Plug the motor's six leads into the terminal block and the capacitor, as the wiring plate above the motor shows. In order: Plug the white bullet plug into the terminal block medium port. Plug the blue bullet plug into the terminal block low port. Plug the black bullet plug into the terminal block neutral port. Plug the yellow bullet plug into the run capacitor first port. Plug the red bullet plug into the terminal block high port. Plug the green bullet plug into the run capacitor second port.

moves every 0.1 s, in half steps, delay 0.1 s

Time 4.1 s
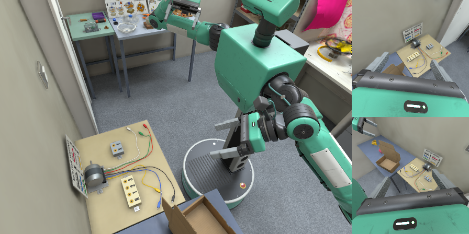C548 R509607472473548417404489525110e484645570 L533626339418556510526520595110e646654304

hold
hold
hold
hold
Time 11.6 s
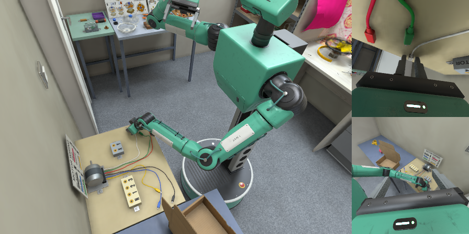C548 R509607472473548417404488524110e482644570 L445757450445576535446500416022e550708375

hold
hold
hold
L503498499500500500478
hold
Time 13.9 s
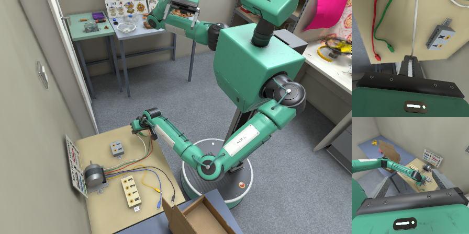C548 R509607472473548417404488524110e482644570 L457742431452586518419464454010e547692353

L528490451471526501500e500462462
L529490452472526504500e503462462
L529492450472526504500
L527494449473524502500
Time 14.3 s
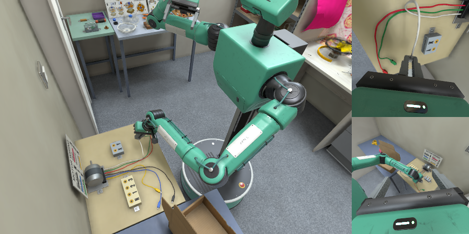C548 R509607472473548417404488524110e482644570 L463740421453588508413455479010e548685344

L525492447473524502500
L526494450473524502500
L525496447472524504500
L525496447472526504500
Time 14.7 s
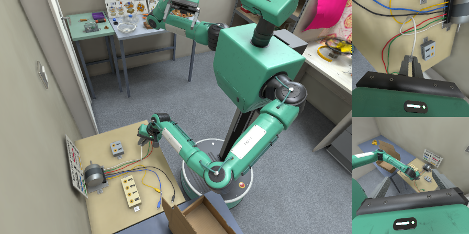C548 R509607472473548417404488524110e482644570 L468739409452588498412452505010e551678336

L523494448471526501500
L522498450471524501500
L518498448472524504500
L518498448472524504500
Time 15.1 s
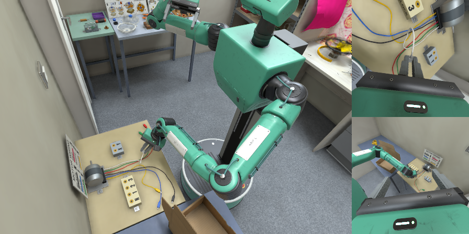C548 R509607472473548417404488524110e482645570 L473738397448585488418455536010e555671328

L515498448473524502500
L515500453473526502500e511468479
L511500452472526504500
L507500455472524504500
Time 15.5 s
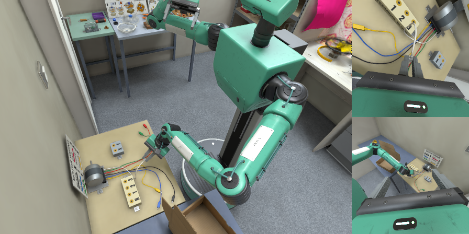C548 R509607472473548417404488524110e482645570 L476738387444581482427462557010e558666324

L504500455473524502500
L503500457473524502500
L500500458472524504500
L495502462472524504500
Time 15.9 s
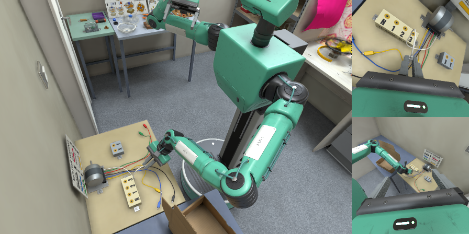C548 R509607472473548417404488524110e482645570 L477739377439575476440475576010e560661320

L490502463472526504500
L486502466473524502500
L478504463476522501500
L469506462480518502500
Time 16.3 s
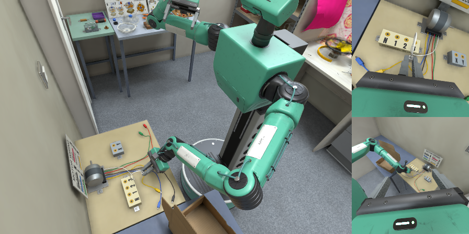C548 R509607472473548417404488524110e482645570 L474740368431568473458493591010e561657319

L471506471489510503500
L477504484
L488500493
L498498499500500500500
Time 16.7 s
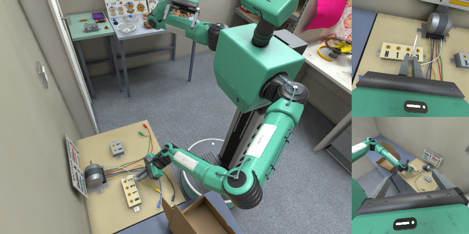C548 R509607472473548417404488524110e482645570 L467741363429565473464500593010e561657319

hold
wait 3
L503500499
hold
hold
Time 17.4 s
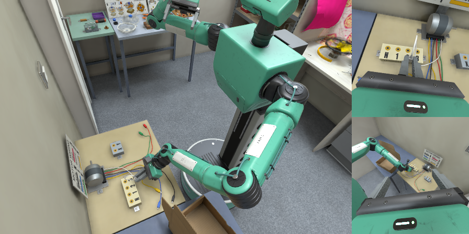C548 R509607472473548417404488524110e482645570 L467742363429565473464500593010e560657319

hold
L491498495500498500500
L481498488500496500500
L469500481500492500500
L463504477500490500500e473500521
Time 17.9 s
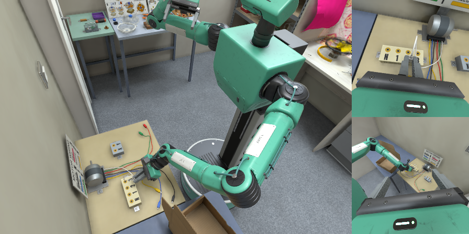C548 R509607472473548417404488524110e482645570 L465742362430565472463500593010e559657320

L468512480498488499500
L474516484498488499500
L487516490
L499512494
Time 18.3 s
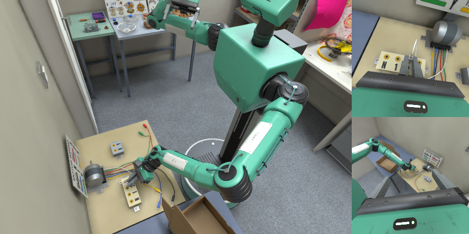C548 R509607472473548417404488524110e482644570 L457744358433566466455501589010e554658324

L504510498
L503510499
L503510499
L503512499
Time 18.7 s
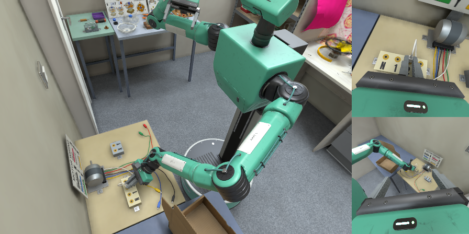C548 R509607472473548417404488524110e482644570 L457747357433565465455501589010e554660325

L503518499501500498500
L502520501502500497500
L502520501502500497500
L503524499503500495500
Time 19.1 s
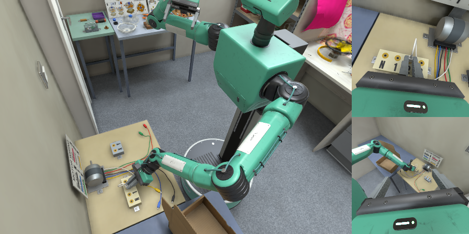C548 R509607472473548417404488524110e482645570 L457749357433566465455501589010e554661326

hold
L503526499
hold
hold
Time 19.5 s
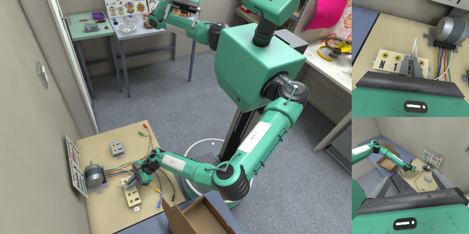C548 R509607473473548417404488524110e482645570 L457749357433565465454501589010e554662326

L502514501503500495500
L502506501501500498500
L502500501
L502496501
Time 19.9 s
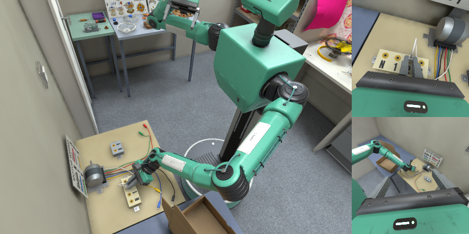C548 R508607472473548417404488524110e482645570 L457749357433565465454501589010e554662326

L502494501502500501500
hold
hold
L502494501499502502510
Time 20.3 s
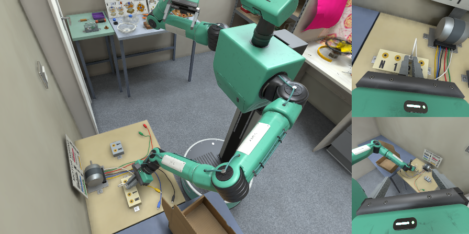C548 R508607472473548417404488524110e482644570 L457749357433566465454501589010e554662326

L502494501499502502507
hold
L503500499
hold
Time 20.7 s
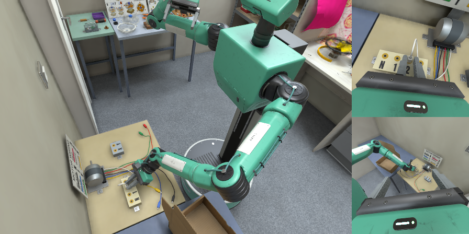C548 R509607472473548417404488524110e482644570 L457748357433565465455501589017e554661326

hold
hold
hold
L510490504
L521480508
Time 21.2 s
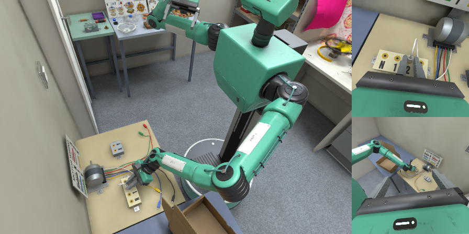C548 R509607472473548417404488524110e482644570 L457748357433565465455501589017e554661326

L535464515
L547448515
L553430509e525456471
L551418497e534446464
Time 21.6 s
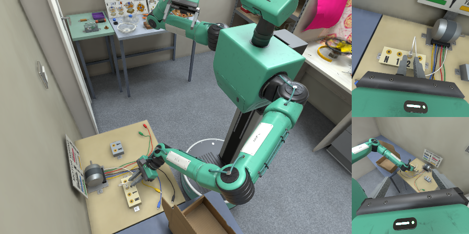C548 R509607472473548417404488524110e482644570 L464741360433565465455501589017e557657322

L551414487e542446462
L548412480e546442463
L546410474
L544412471
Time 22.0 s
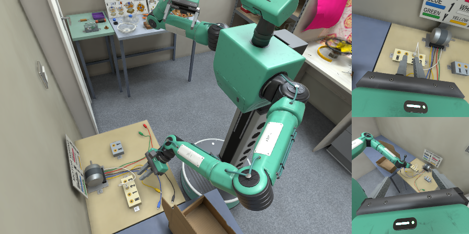C548 R509607472473548417404488524110e482645570 L474723358432565465455501589017e566645314

L543412468500502500500
L544412466
L545414465
L546414463
